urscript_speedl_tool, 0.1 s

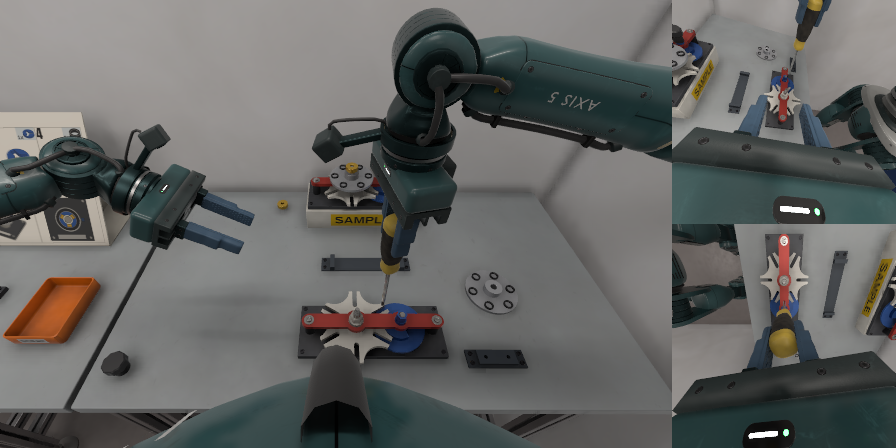R 76 292 261, -1 100 -1, -22 1 98, 29. L -139 322 300, 88 46 -8, -7 -4 -100, 46. Base. Head 0 46. Camera 565, 0 72 70, 100 0 0

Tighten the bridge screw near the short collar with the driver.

speedl(in_tool([-0.226, -0.056, 0.019, 0.00, 0.00, 0.00]), a=5) # right
rq_move(255) # right
speedl(in_tool([0.000, 0.000, 0.000, 0.00, 0.00, 0.00]), a=5) # left
rq_move(148) # left
set_base([0.000, 0.000, 0.00])
set_head([0.00, 0.00])
